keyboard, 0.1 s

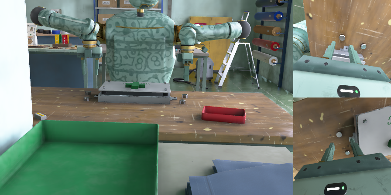R -264 266 1576, 0 100 0, 100 0 -4, 50. L 193 278 1556, 0 100 -1, -4 -1 -100, 42. Base. Camera 377, 1 24 97, 100 -2 0

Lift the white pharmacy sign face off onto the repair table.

R> d20 r2 s4 L> r2
